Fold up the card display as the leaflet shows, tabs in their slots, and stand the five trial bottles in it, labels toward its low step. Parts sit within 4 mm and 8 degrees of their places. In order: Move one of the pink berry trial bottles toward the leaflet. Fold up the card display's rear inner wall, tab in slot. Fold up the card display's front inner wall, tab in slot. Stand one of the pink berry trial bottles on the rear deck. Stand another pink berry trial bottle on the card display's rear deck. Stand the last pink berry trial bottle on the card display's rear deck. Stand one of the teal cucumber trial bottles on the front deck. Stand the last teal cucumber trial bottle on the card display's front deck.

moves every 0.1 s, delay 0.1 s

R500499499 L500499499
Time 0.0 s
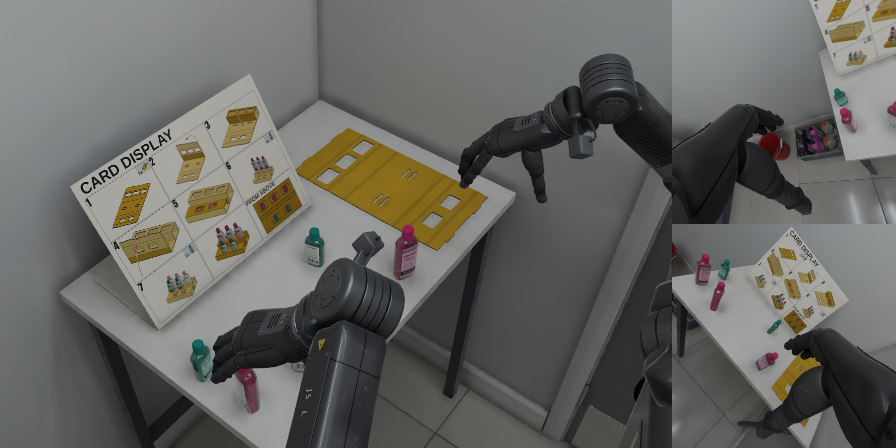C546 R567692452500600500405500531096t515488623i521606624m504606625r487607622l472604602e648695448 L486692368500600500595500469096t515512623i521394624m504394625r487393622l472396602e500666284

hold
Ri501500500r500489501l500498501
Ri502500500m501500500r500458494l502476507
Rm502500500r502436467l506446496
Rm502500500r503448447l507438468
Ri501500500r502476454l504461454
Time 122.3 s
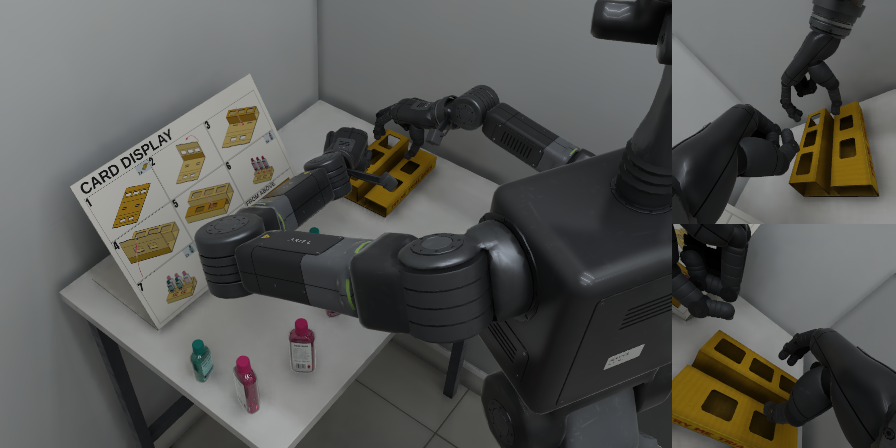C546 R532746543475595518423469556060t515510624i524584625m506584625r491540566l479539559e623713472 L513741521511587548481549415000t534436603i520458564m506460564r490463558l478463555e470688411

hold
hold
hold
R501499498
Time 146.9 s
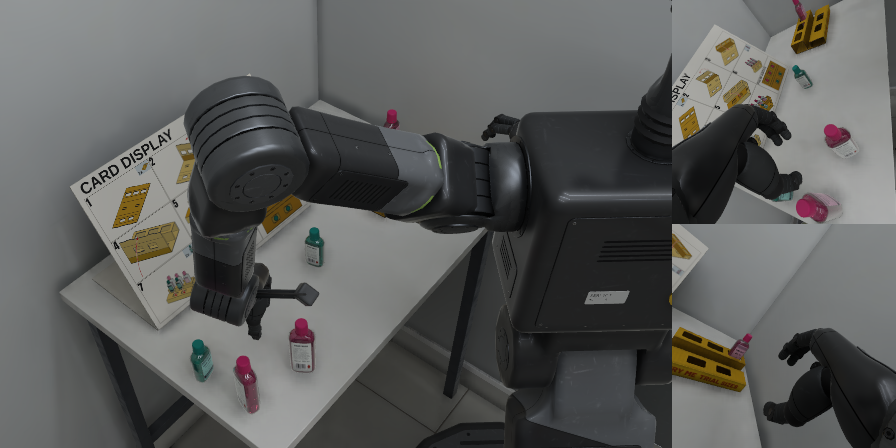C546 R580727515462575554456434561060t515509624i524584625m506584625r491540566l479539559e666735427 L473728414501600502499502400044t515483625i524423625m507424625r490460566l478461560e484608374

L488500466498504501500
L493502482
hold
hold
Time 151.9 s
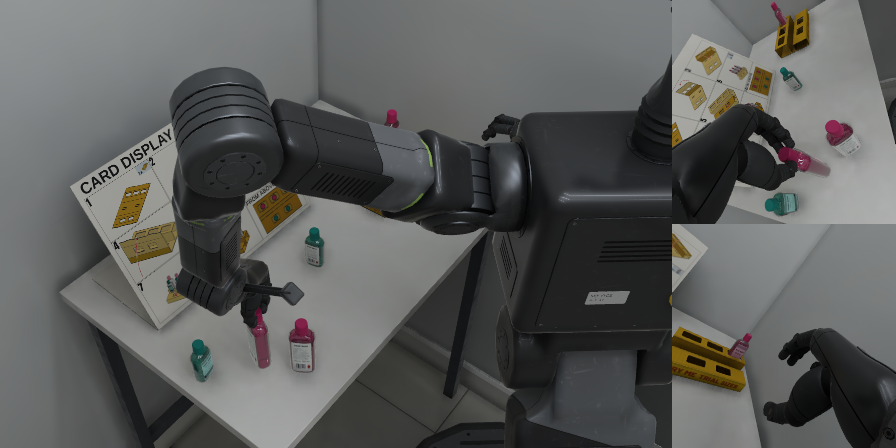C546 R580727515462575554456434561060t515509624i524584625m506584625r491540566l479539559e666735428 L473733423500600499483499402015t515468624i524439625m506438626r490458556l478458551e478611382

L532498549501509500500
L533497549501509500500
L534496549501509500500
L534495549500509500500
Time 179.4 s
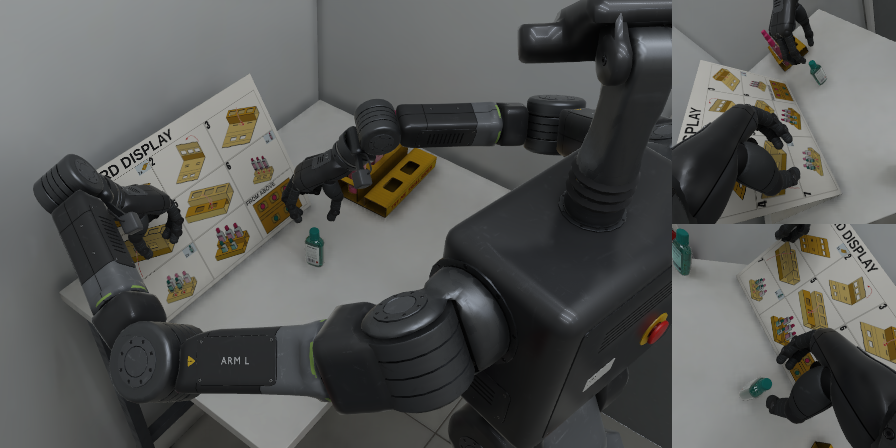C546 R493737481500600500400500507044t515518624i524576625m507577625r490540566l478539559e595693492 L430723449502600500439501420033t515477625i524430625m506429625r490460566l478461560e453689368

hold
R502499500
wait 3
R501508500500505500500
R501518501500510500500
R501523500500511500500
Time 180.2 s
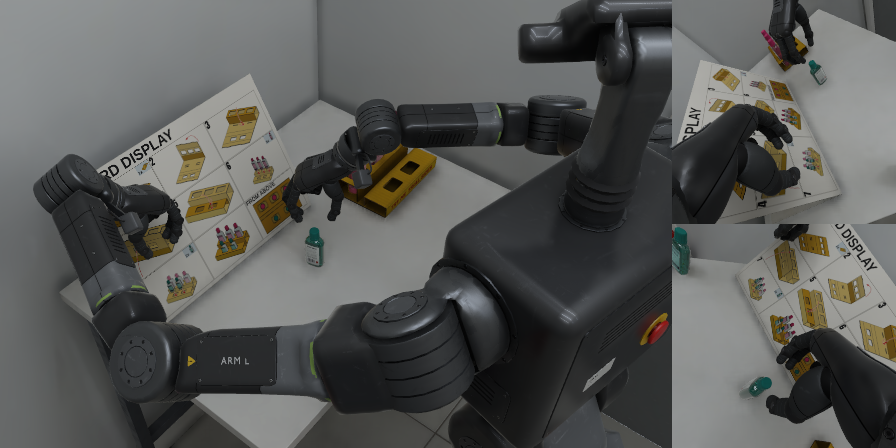C546 R493738481500600500400500509044t515518624i524576625m507577625r490540566l478539559e595693491 L430723449502600500439501420033t515477625i524430625m506429625r490460566l478461560e452689368

R501522501500510500500
R501516500500507500500
R501510500
R501504500
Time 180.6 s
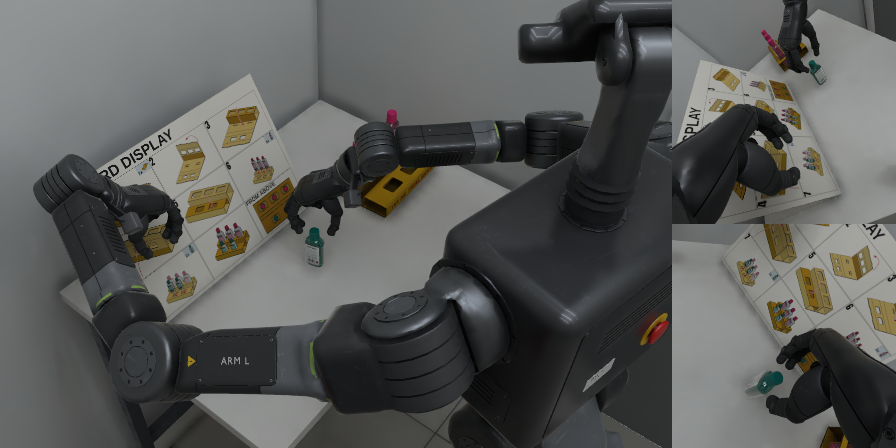C546 R493747482500600500403500522044t515518624i524576625m507577625r490540566l478539559e595698488 L430723449502600500439501420033t515477625i524430625m506429625r490460566l478461560e452689368

R502501500
hold
Rt500504500i500497500m500497500
Rt500507500i500495500m500495500
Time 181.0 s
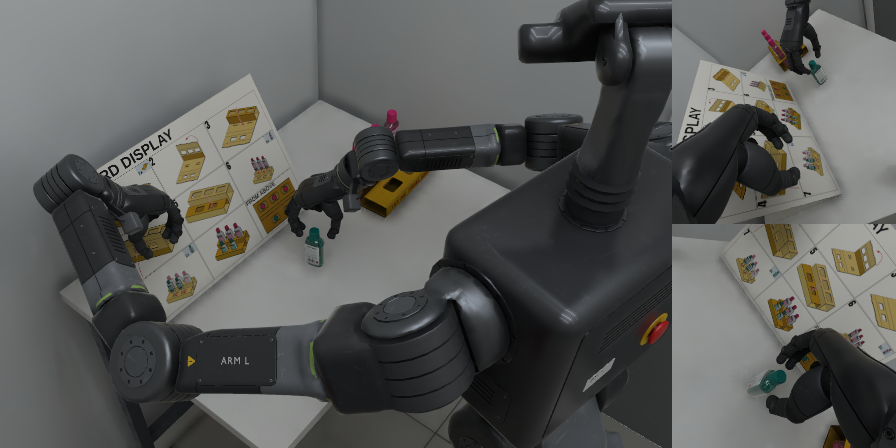C546 R493748482500600500403500523044t515518624i524576625m507577625r490540566l478539559e595699488 L430723449502600500439501420033t515477625i524430625m506429625r490460566l478461560e452689368

Ri500495500m500495500
Rt500505500i500494500m500495500
Rt500504500i500494500m500495500
Rt500504500i500494500m500495500
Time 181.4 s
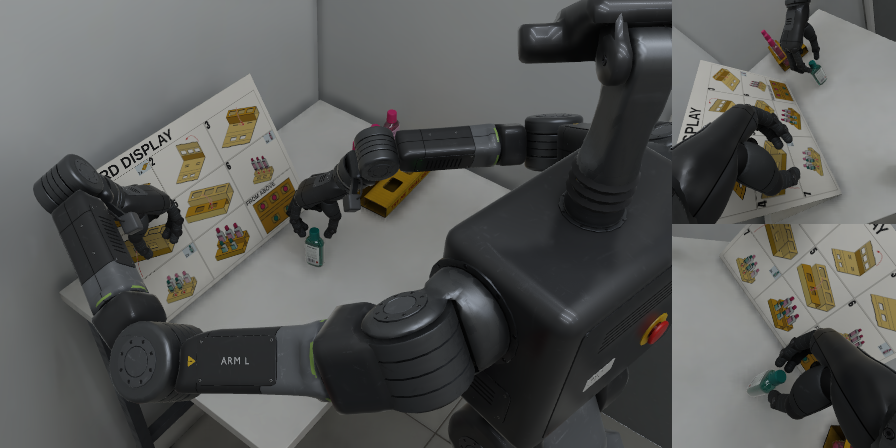C546 R493748482500600500403500523030t515525624i524570626m507571625r490540566l478539559e595699488 L430723449502600500439501420033t515477625i524430625m506429625r490460566l478461560e453689368

Rt500504500i499494500m500495500
Rt500504500i499494500m500495500
Rt500504500i500494500m500495500
Rt500504500i500494500m500494500
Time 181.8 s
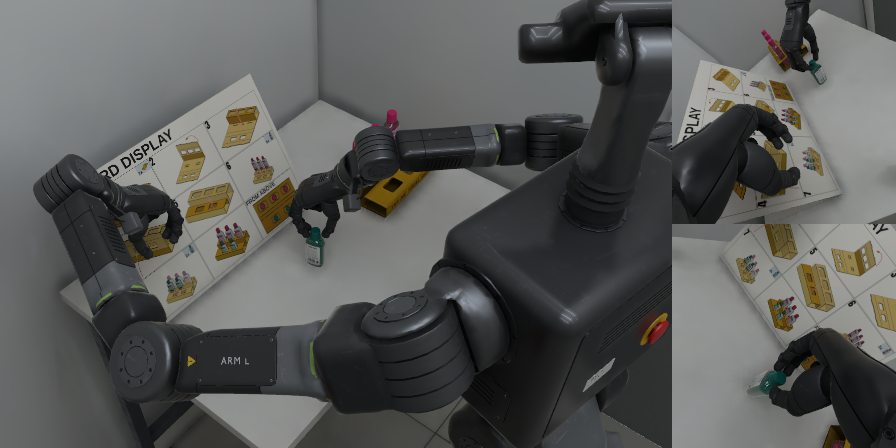C546 R493748482500600500403500523019t515529625i523562626m507564626r490540566l478539559e595699488 L430723449502600500439501420033t515477625i524430625m506429625r490460566l478461560e453689368

Rt500502500i500499500m500494500
Rt500500499m500494500
Rm500494499
Rt500503499i500497499m500499499
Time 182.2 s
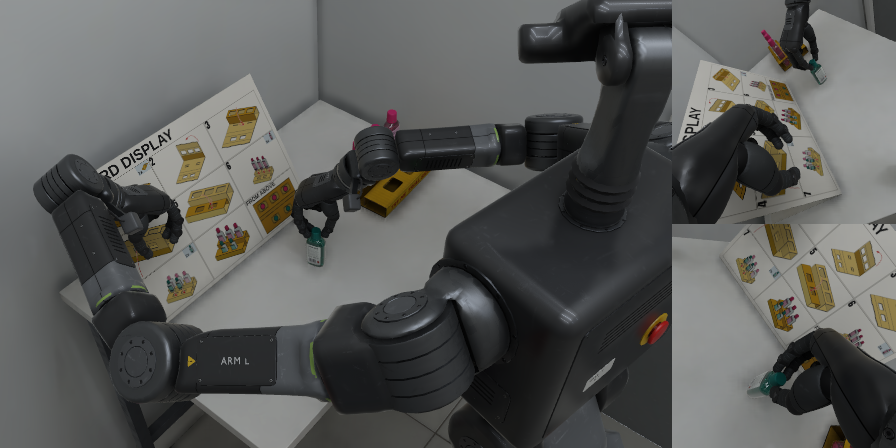C546 R493748482500600500403500523015t515530625i524561626m507558626r490540566l478539559e595699488 L430723449502600500439501420033t515477625i524430625m506429625r490460566l478461560e453689368

Rt501509499i500495499m500499499r500500499l501500499
Rt501512497i499494498m499498498r500500497l501500497
Rt501510498
Rm500496498r500500497
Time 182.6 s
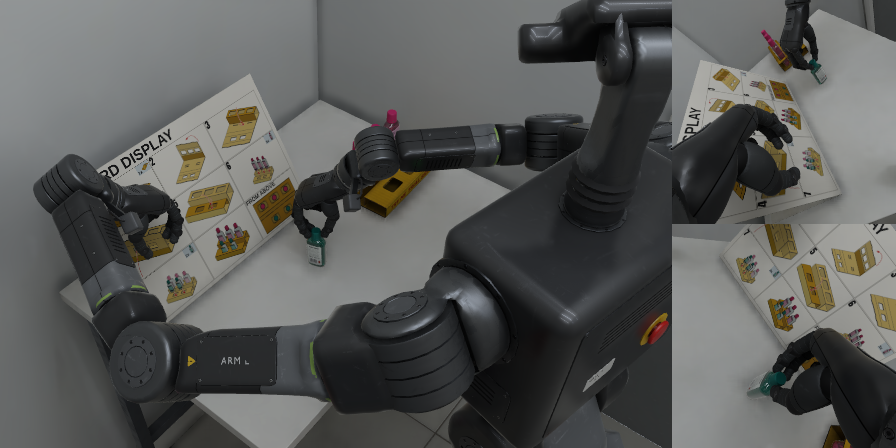C546 R493748482500600500403500523012t515532624i524560626m506558625r490540564l479539558e595699488 L430723449502600500439501420033t515477625i524430625m506429625r490460566l478461560e453689368

Ri499494498r500500497l501500498
Rm500497499l501500498
hold
Rr500500497l500500498
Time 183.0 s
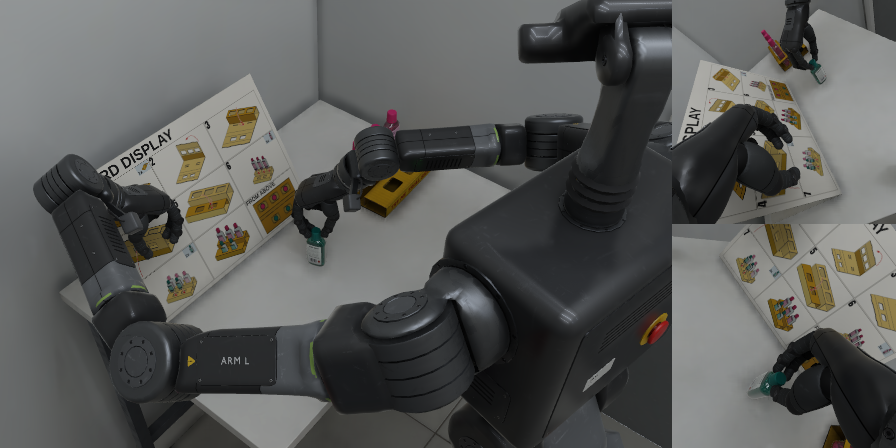C546 R493748482500600500403500523012t515531624i524560626m506557625r490540561l479539555e595699488 L430723449502600500439501420033t515477625i524430625m506429625r490460566l478461560e453689368

R502489501500501500500
R505472504500504500500
R510463510500509500500r500501498l500501498e506485510
R517469516500515500500
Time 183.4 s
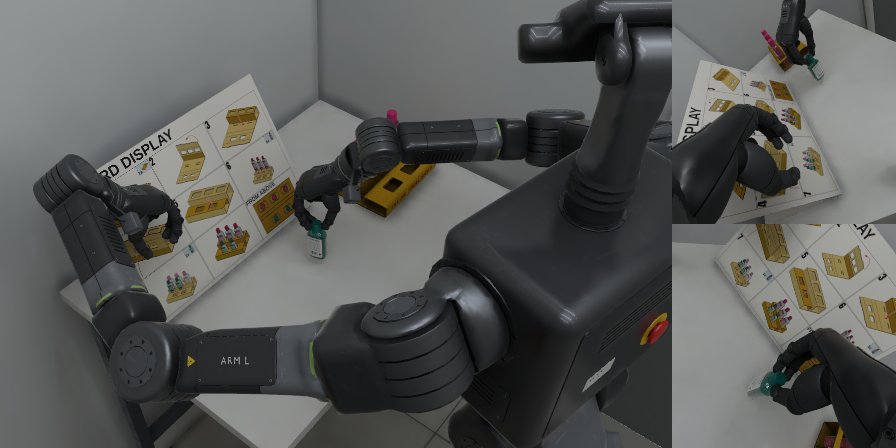C546 R494742483500600500404500526012t515531624i524560626m506557625r490540559l479539553e596698489 L430723449502600500439501420033t515477625i524430625m506429625r490460566l478461560e452689368

R523480524500519500500t501510497i499493498
R527487528500520500500t501511497m500496499r499501499l500501499
R530489533500520500500t501512497i498492498
R531490534500520500500t502512497m500496498l500501499
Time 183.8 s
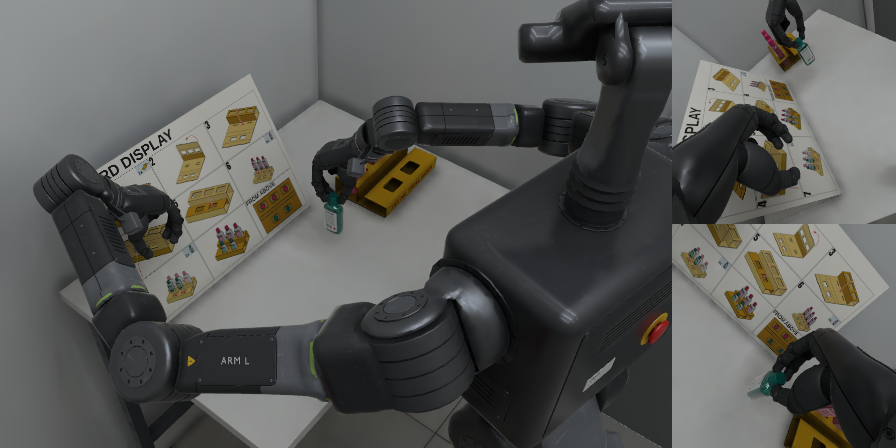C546 R503734493500600500413500550012t515532624i524560626m506557625r490541557l478541552e602694492 L430723449502600500439501420033t515477625i524430625m506429625r490460566l478461560e453689368

R531491535500520500500r500501499
R531492535500520500500e519492505
R530492535500520500500
R529493533500520500500
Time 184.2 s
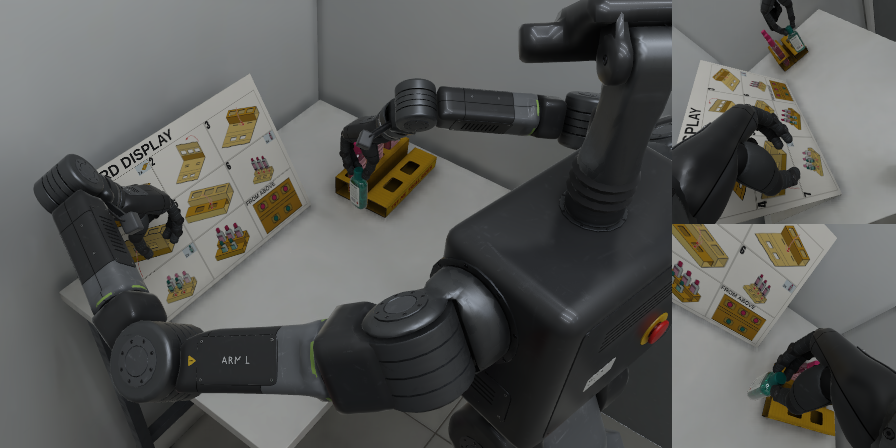C546 R515731507499600500431500572012t515532624i524560626m506557625r490542556l478541551e611692494 L430723449502600500439501420033t515477625i524430625m506429625r490460566l478461560e453689368

R527493532500520500500
R526495531500520499500
R524496529500520499500
R522497527500520499500
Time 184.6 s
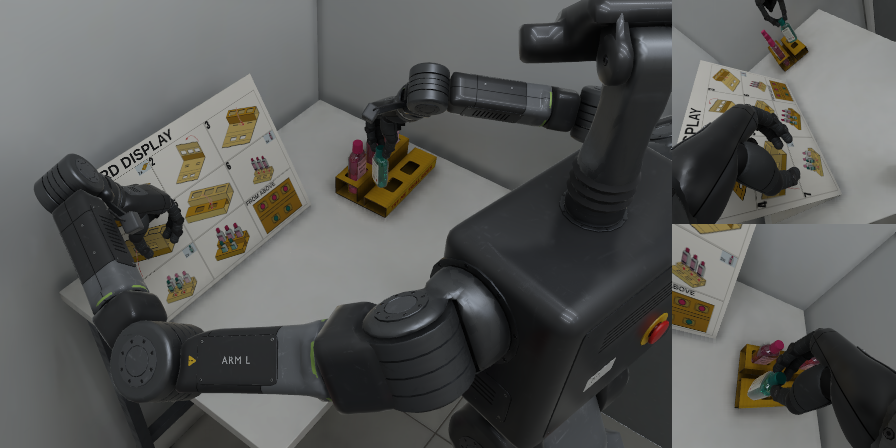C546 R526729521500600499454500589012t515532624i524560626m506557625r490542556l478541551e616691494 L430723449502600500439501420033t515477625i524430625m506429625r490460566l478461560e452689368

R520498525500520500500
R518499523501520500500
R517501522501521500500
R515501519500520500500e493498501
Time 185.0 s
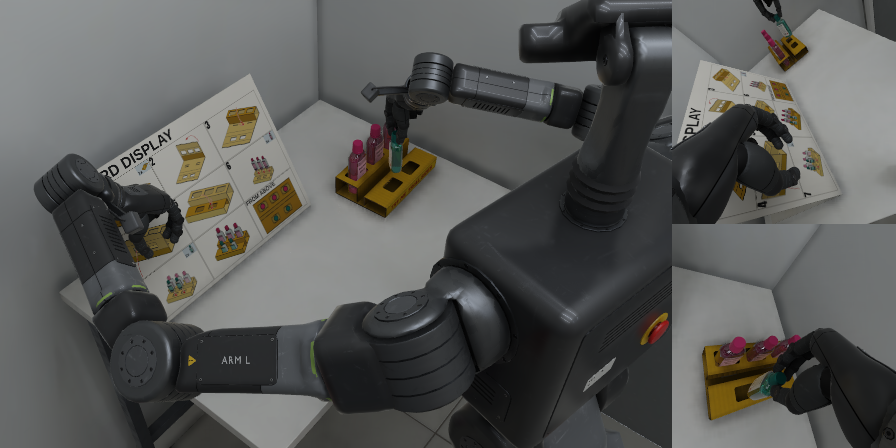C546 R533729531499600500480500598012t515532624i524560626m506557625r490542556l478541551e617690494 L430723449502600500439501420033t515477625i524430625m506429625r490460566l478461560e452689368

R514502517500520500500e491499501
R512503516500520499500e489500501
R510505514500520499500e486502500
R508505512500520500500
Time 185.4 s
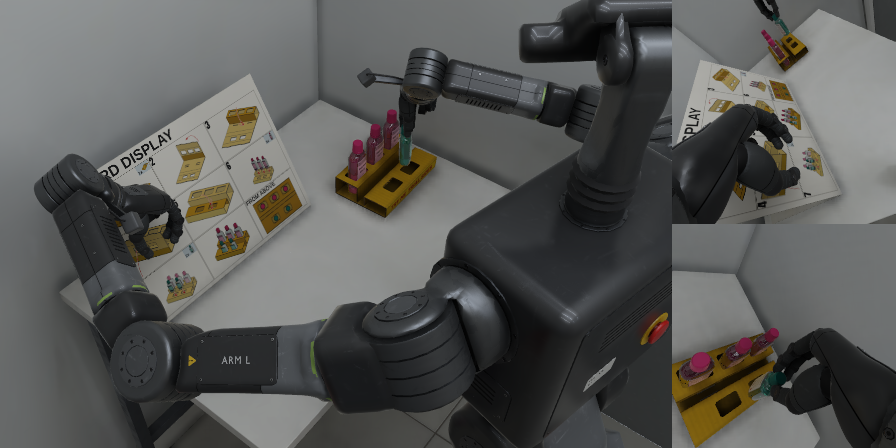C546 R538730538500600499509501600012t515532624i524560626m506557625r490542556l478541551e614690495 L430723449502600500439501420033t515477625i524430625m506429625r490460566l478461560e453689368

R508505510501520500500
R506506508501520500500
R505508506500519500500
R504511505500518500500
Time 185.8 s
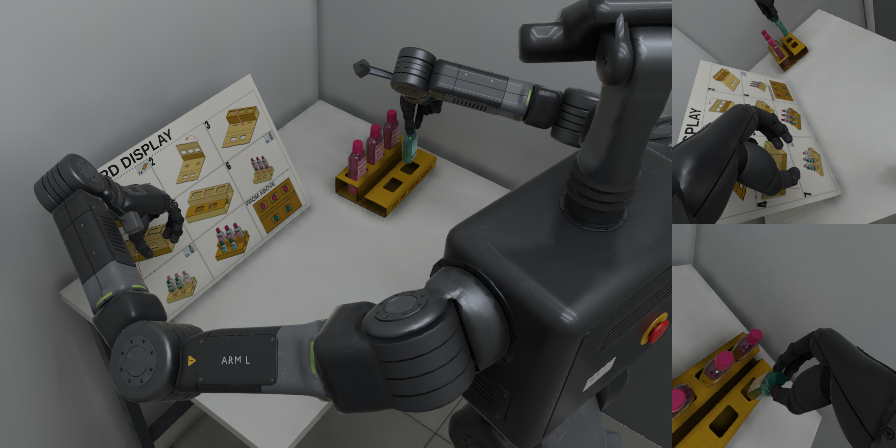C546 R541733543499600500536500593012t515532624i524560626m506557625r490542556l478541551e608692494 L430723449502600500439501420033t515477625i524430625m506429625r490460566l478461560e452689368

R503511503500513499500
R502506501i499491497m500497499r500501499
hold
hold
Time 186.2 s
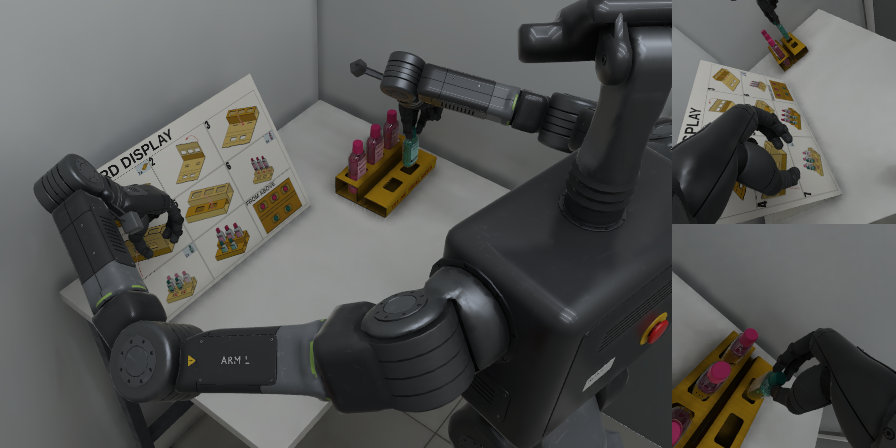C546 R541737544500600500549500587012t515532624i524560626m506557625r490543556l478541551e603693493 L430723449502600500439501420033t515477625i524430625m506429625r490460566l478461560e452689368

hold
R502501499501500501500
R502503499501500502500
R503504499501500503500
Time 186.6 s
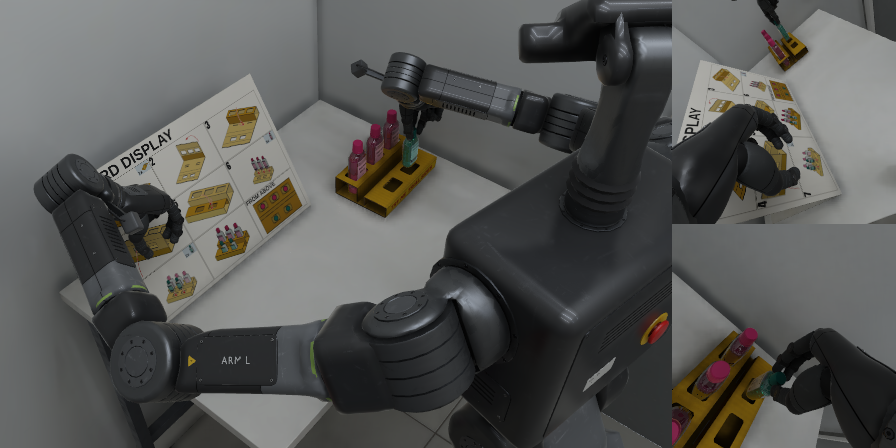C546 R542738544500600500549500587012t515532624i525560626m507557625r490543556l478541551e603693493 L430723449502600500439501420033t515477625i524430625m506429625r490460566l478461560e452689368

R503504499
R502505499501500501500
R501505499
R500505499
